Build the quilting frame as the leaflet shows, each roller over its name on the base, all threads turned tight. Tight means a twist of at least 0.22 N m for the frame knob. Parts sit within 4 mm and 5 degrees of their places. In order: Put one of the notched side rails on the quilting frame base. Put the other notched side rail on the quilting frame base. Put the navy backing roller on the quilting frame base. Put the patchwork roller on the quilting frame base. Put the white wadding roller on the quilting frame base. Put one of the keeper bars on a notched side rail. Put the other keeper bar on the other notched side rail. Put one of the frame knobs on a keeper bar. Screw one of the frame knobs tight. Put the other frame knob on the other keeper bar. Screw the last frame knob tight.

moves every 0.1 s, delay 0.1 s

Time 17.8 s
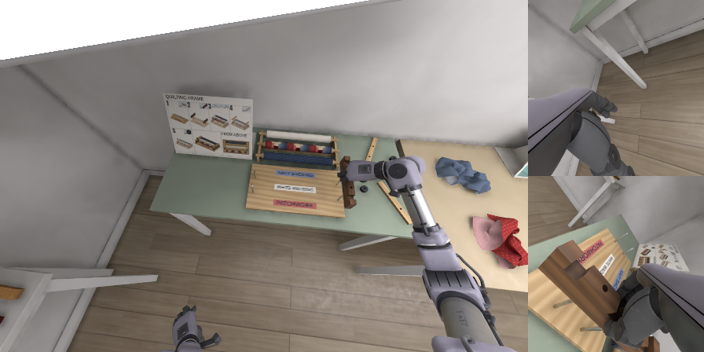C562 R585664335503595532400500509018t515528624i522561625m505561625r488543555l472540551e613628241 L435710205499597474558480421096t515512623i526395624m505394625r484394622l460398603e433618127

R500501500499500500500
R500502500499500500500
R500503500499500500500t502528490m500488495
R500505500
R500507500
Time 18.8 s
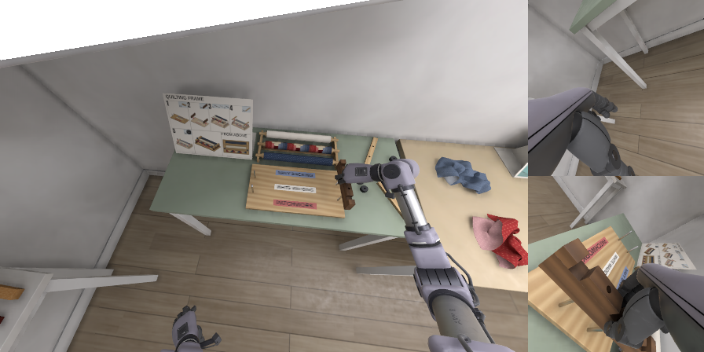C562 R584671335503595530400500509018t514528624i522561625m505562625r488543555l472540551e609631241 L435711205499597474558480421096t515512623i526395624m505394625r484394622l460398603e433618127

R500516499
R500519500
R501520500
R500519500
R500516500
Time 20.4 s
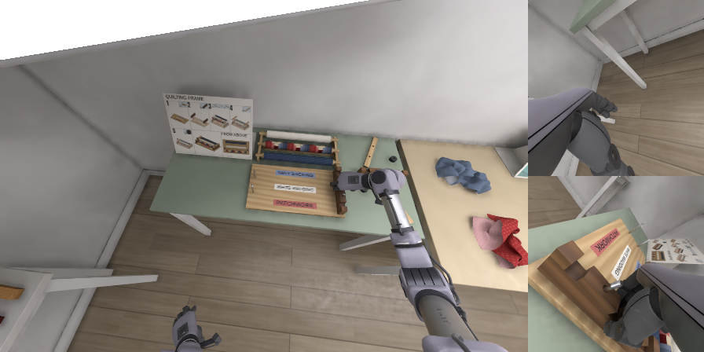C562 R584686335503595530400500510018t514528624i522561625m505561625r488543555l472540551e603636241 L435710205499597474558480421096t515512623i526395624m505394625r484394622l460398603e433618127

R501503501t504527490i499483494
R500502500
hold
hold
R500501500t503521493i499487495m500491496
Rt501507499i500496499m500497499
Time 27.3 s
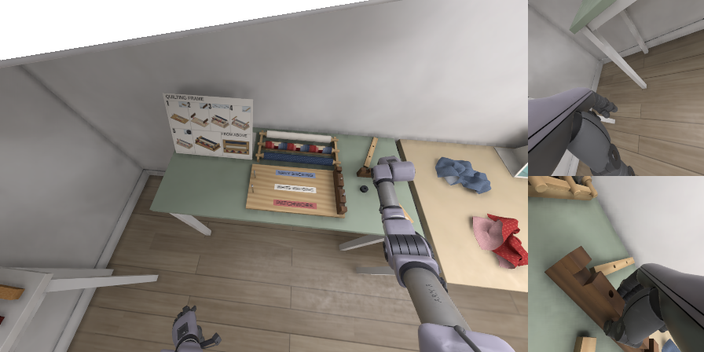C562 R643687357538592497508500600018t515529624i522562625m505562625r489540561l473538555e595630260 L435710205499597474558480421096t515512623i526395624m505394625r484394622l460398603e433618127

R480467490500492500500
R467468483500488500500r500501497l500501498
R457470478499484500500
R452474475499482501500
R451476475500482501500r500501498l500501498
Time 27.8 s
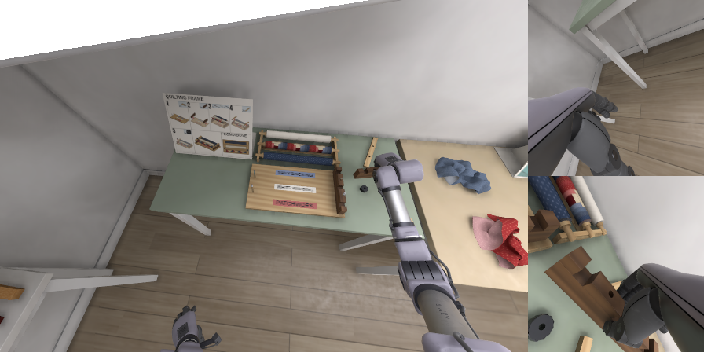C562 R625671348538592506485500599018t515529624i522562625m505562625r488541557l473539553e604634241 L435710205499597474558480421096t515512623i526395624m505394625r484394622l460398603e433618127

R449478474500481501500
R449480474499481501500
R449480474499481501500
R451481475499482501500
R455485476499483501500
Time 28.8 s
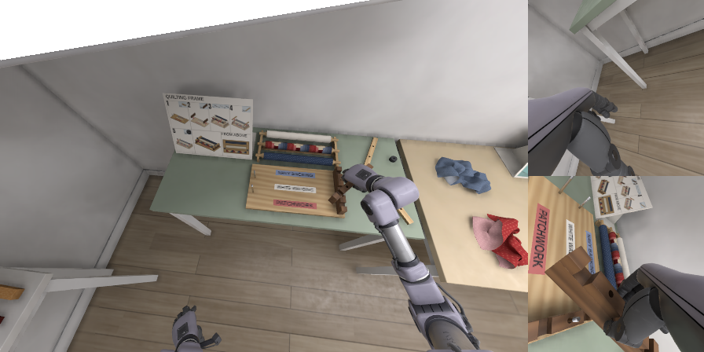C562 R583658327530592524437500578018t515529624i522562625m505562625r488542556l472540551e605639224 L435710205499597474558480421096t515512623i526395624m505394625r484394622l460398603e433618127

hold
hold
hold
B499499506
B498498516
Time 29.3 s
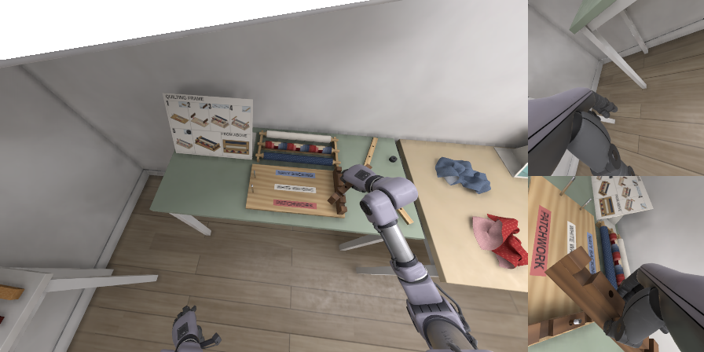C562 R583658327529592524437500578018t515529624i522562625m505562625r488542556l472540551e605639224 L435710205499597474558480421096t515512623i526395624m505394625r484394622l460398603e433618127

R500499500500499500500 B497496528
B496494539
B495493548
B495492557
B494491566
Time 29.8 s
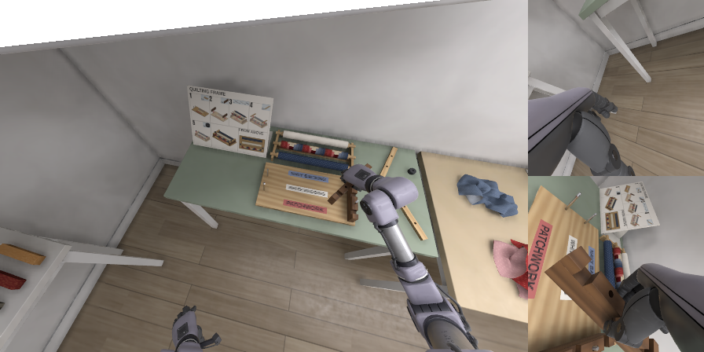C562 R583657327529592524436500577018t515529624i522562625m505562625r488542556l472540551e605639222 L435710205499597474558480421096t515512623i526395624m505394625r484394622l460398603e431618129

B493490572
B493489575
B493488579
B493488579
B493489576
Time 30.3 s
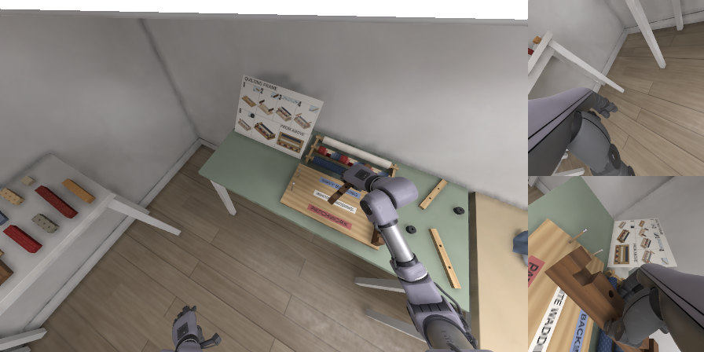C562 R583657327530592524436500577018t515529624i522562625m505562625r488542556l472540551e604639224 L435710205499597474558480421096t515512623i526395624m505394625r484394622l460398603e432618127

B493489576
B493490572
B494491565
B495492555
B495493548
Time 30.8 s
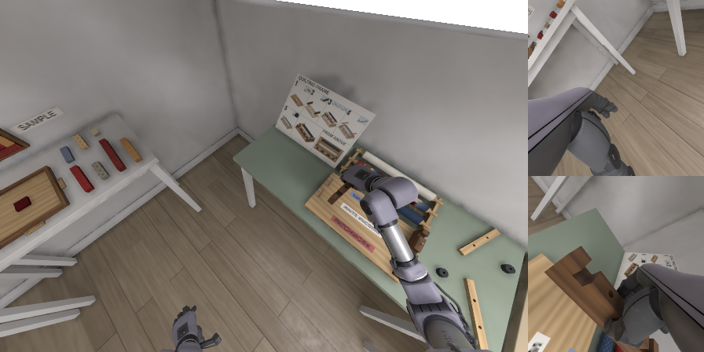C562 R583658327529592524436500577018t515529624i522562625m505562625r488542556l472540551e605639224 L435710205499597474558480421096t515512623i526395624m505394625r484394622l460398603e433618127

B496495539
R500500499 B497497528
Rt504527490i499485494m500488495r500501500l500501500 B498498516
hold
hold
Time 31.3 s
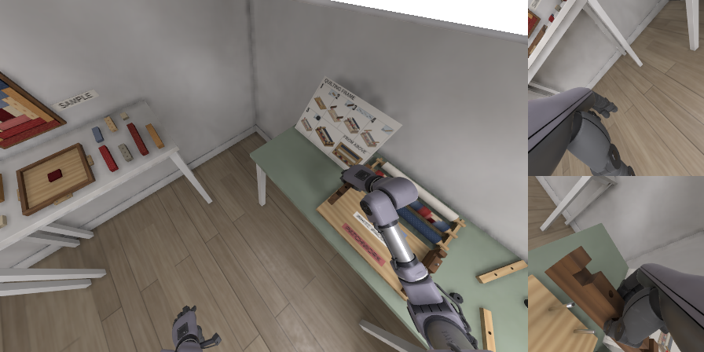C562 R583658327529592524436500577018t515529624i522562625m505562625r488542556l472540551e605639224 L435710205499597474558480421096t515512623i526395624m505394625r484394622l460398603e432618127

hold
hold
hold
R501505500
R501510499
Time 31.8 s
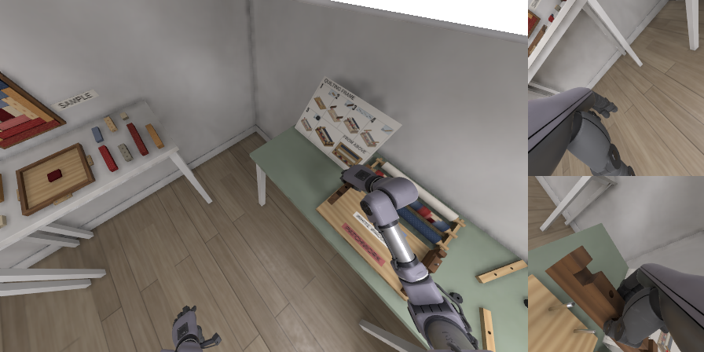C562 R583658327529592525436500577018t515529624i522562625m505562625r488543556l472540551e605639224 L435710205499597474558480421096t515512623i526395624m505394625r484394622l460398603e433618127

R501512499500501500500
R501510499
hold
R500501500
hold
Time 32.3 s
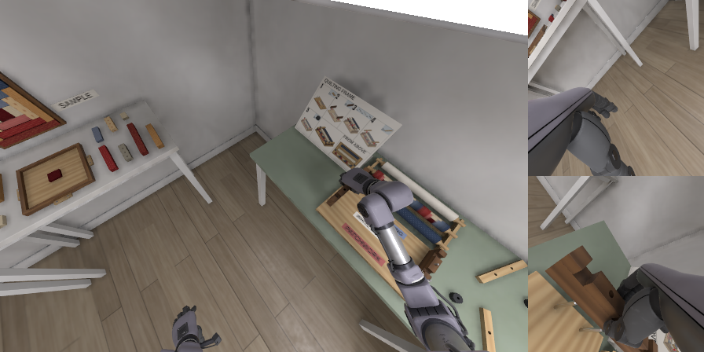C562 R584663326529592524437500578018t515529624i522562625m505562625r488543556l472540551e603640222 L435710205499597474558480421096t515512623i526395624m505394625r484394622l460398603e433618127

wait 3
R500499501
R500498501
hold
R500499500
hold
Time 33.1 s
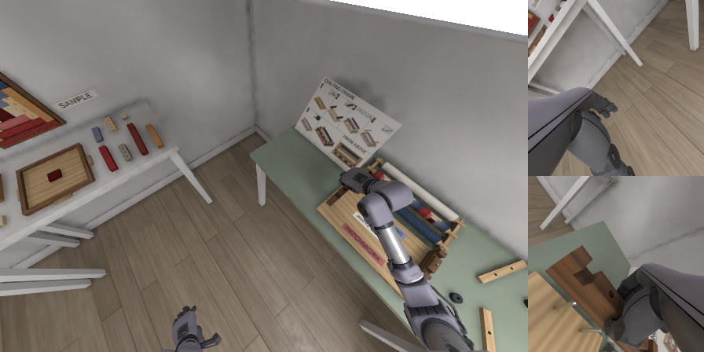C562 R583662326529592524437500578018t515529624i522562625m505562625r488543556l472540551e603640222 L435710205499597474558480421096t515512623i526395624m505394625r484394622l460398603e433618127

hold
R500501500
R500502500
R500503500499499501500
R500504500
R501505501499500500500
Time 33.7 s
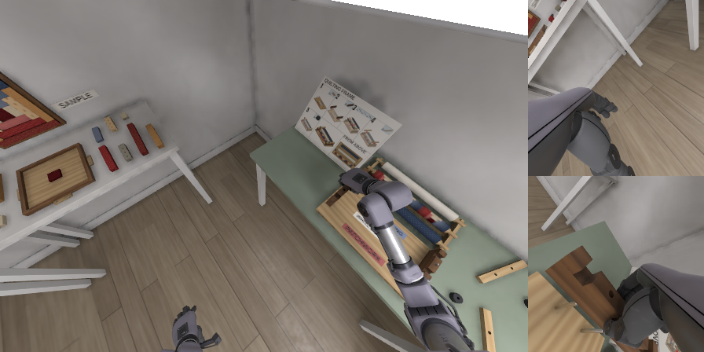C562 R583664326528593524436500577018t515529624i522562625m505562625r488543556l472540551e603640222 L435710205499597474558480421096t515512623i526395624m505394625r484394622l460398603e433618127

R500507500
R500509500
R500510500
R500510500
R500510500
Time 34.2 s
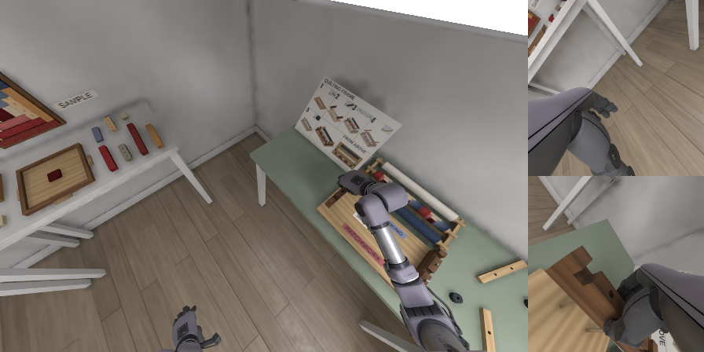C562 R584669326529593523436500577018t515529624i522562625m505562625r488543556l472540551e600642221 L435710205499597474558480421096t515512623i526395624m505394625r484394622l460398603e433618127

R500512500
R500514500
R500518500
R500521500
R500521500
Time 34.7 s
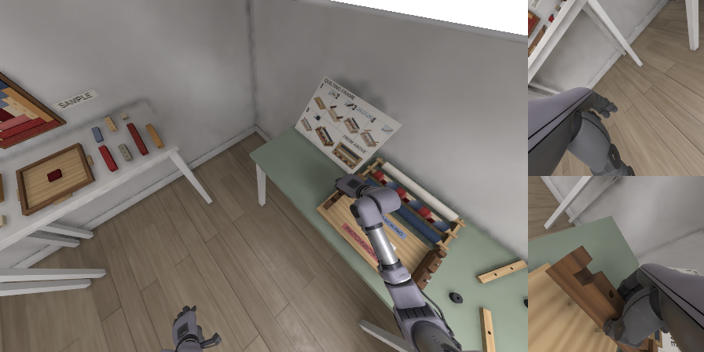C562 R584678327529593523436500577018t515529624i522562625m505562625r488543556l472540551e596645219 L435710205499597474558480421096t515512623i526395624m505394625r484394622l460398603e433618127

R500519500
R500515500
R500510500
R500507500
R500505500
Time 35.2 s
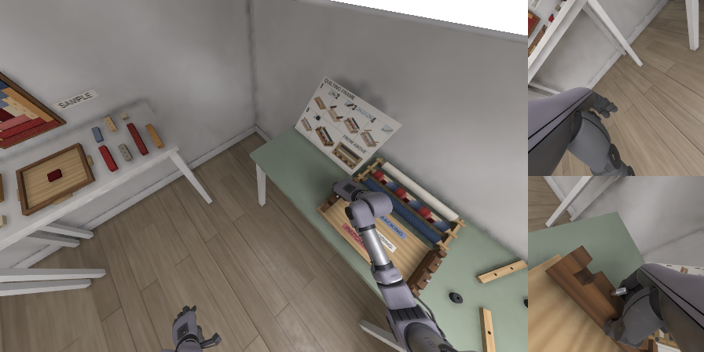C562 R584685327529593523436500577018t515529624i522562625m505562625r488543556l472540551e593646218 L435710205499597474558480421096t515512623i526395624m505394625r484394622l460398603e433618127

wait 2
R500501501t503521493i499488496m500492497
Rt501507498i500496499m500497499
Rt500499500i500501500m500501500
hold
Ri500501500m500501500
Rt500500499i500501500m500501500
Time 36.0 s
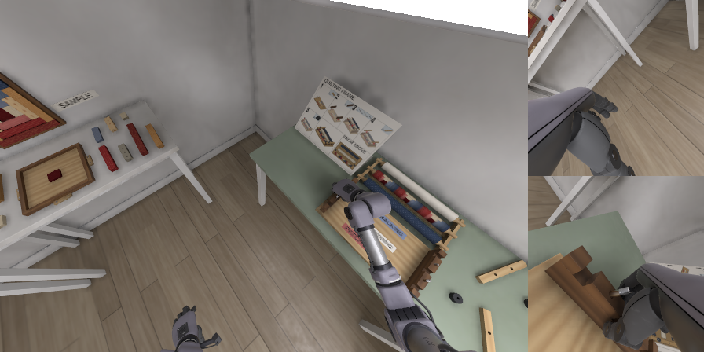C562 R583686327529593523436500577022t515526624i522563625m505563625r488543556l472540551e592646218 L435711205499597474558480421096t515512623i526395624m505394625r484394622l460398603e433618127

Rt500498500i500503500m500503500
Rt500494500i501508500m500508500r500499503l500499502
Rt500491500i501510500m500510500r500499505l500499504
Rt500490500i501512500m500512500r500499505l500499504
Rt500491500i501510500m500511500r500499506l500499505
Rt500495500i501507500m500507500r500499505
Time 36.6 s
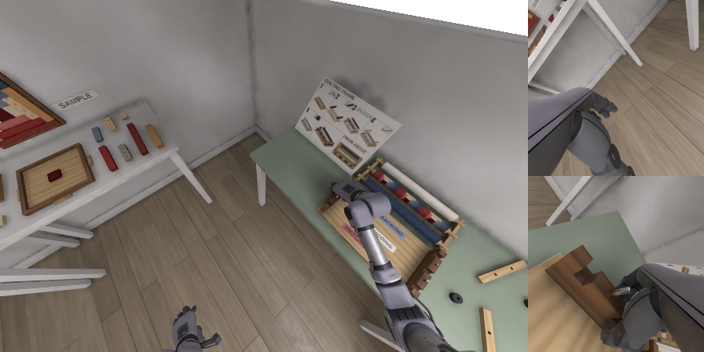C562 R583686327529593523436500577041t515518624i523574625m505574625r488542560l472539555e592646218 L435710205499597474558480421096t515512623i526395624m505394625r484394622l460398603e433618127

Rr500499504l500499503
Rl500499502
R500498500
R500491500
R501483499r500500501
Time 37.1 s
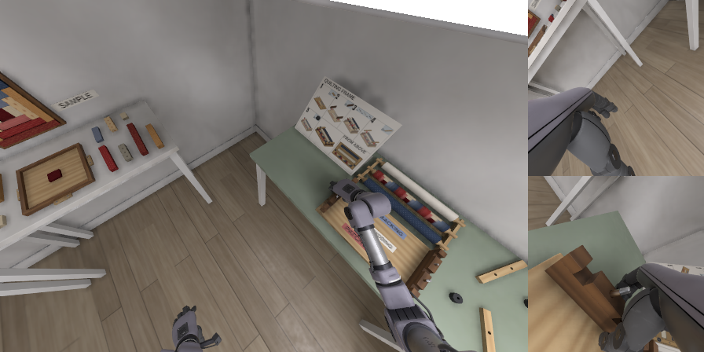C562 R583685327529593523436500577053t515513624i524581625m505581625r489540565l473538559e593646218 L435710205499597474558480421096t515512623i526395624m505394625r484394622l460398603e433618127

R505472499501503501500
R510467498502507502500
R522474495504514503500
R532487493506520505500
R537495491507523506500
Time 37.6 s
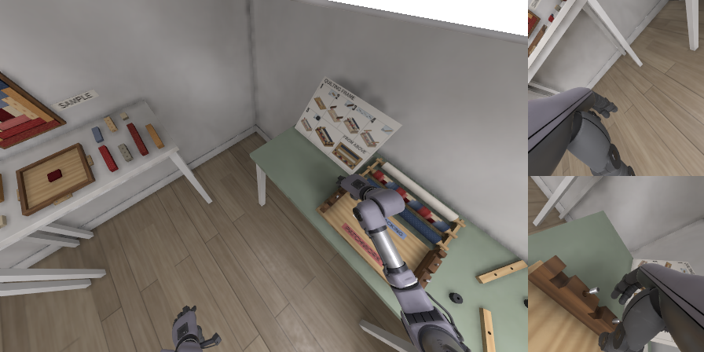C562 R590672325529593523449495586053t515513624i524581625m505581625r489540566l473538559e606639214 L435711205499597474558480421096t515512623i526395624m505394625r484394622l460398603e432618127

R537499492507524506500
R536502493507524506500
R535504492508524505500
R535505491508524505500
R536506491508524506500
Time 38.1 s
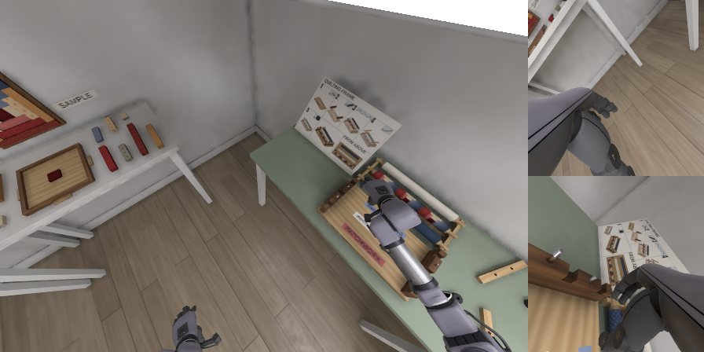C562 R610672321529593523492479597053t515513624i524581625m505581625r489540566l473538559e618629206 L435710205499597474558480421096t515512623i526395624m505394625r484394622l460398603e432618127

R537506492508524506500
R537507493507524505500
R537507492507525505500
R536506492508525506500
R536506492507524505500
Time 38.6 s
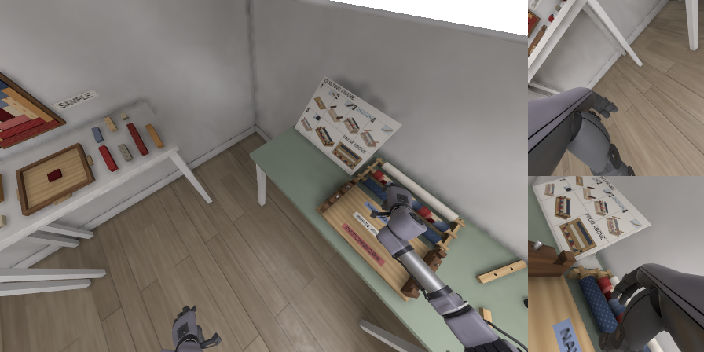C562 R630676316529593523538467587053t515513624i524581625m505581625r489540566l473538559e622624205 L435710205499597474558480421096t515512623i526395624m505394625r484394622l460398603e433618127

R535506492507523505500
R531505493506521505500
R527505494505518504500
R519503496504513502500
R511502497503508501500
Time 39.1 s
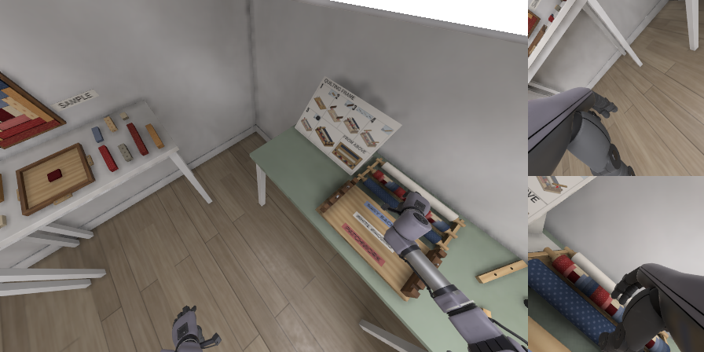C562 R646678313528593522568464564053t515513624i524581625m505581625r489540566l473538559e622624206 L435711205499597474558480421096t515512623i526395624m505394625r484394622l460398603e433618127

R505502498501504501500
R502501500
hold
hold
R500504499
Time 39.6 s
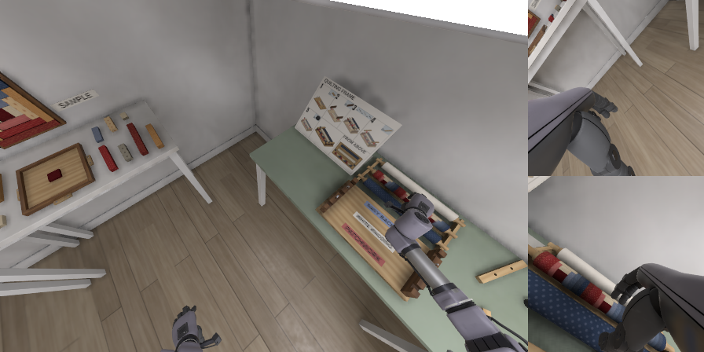C562 R649679312529593523573464558053t515513624i524581625m505581625r489540566l473538559e622625207 L435711205499597474558480421096t515512623i526395624m505394625r484394622l460398603e433618127

R499509499500500499500
R499514499
R500517500
R500517500
R500516500
